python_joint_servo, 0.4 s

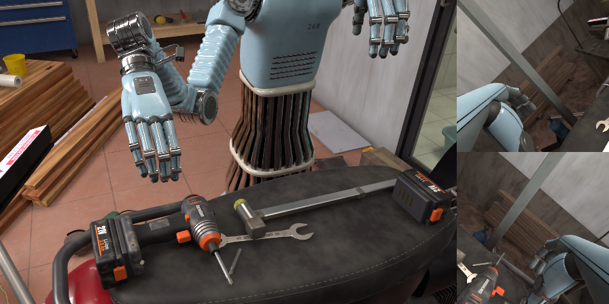R joints 42 34 53 101 29 -109 -28, 529 -495 180, 0 0 -100, 100 -3 0, 87, tips 16 37 127, 24 141 127, 6 140 127, -11 141 122, -27 144 107. L joints 123 49 -72 111 75 -78 75, 518 -81 353, 1 1 -100, -95 33 -1, 108, tips 16 -24 126, 25 -155 127, 7 -156 128, -12 -156 123, -27 -153 106. Torso joints 306. Camera 1140 -594 598, -78 29 -55, 35 94 0
right.servo_j([0.741, 0.596, 0.917, 1.768, 0.508, -1.906, -0.482])
right.gripper.move(0.087)
right.move_thumb(0.016, 0.037, 0.127)
right.move_index(0.024, 0.141, 0.127)
right.move_middle(0.006, 0.140, 0.127)
right.move_ring(-0.011, 0.141, 0.122)
right.move_little(-0.027, 0.144, 0.107)
left.servo_j([2.144, 0.859, -1.254, 1.933, 1.309, -1.370, 1.308])
left.gripper.move(0.108)
left.move_thumb(0.016, -0.024, 0.126)
left.move_index(0.025, -0.155, 0.127)
left.move_middle(0.007, -0.156, 0.128)
left.move_ring(-0.012, -0.156, 0.123)
left.move_little(-0.027, -0.153, 0.106)
torso.move(0.306)

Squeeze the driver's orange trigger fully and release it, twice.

right.servo_j([0.719, 0.689, 0.887, 1.791, 0.608, -1.956, -0.385])
right.move_ring(-0.011, 0.140, 0.122)
left.servo_j([2.142, 0.859, -1.255, 1.934, 1.307, -1.369, 1.309])
left.move_thumb(0.016, -0.023, 0.126)
left.move_index(0.025, -0.156, 0.127)
left.move_middle(0.007, -0.156, 0.127)
left.move_ring(-0.011, -0.156, 0.123)
left.move_little(-0.028, -0.156, 0.103)
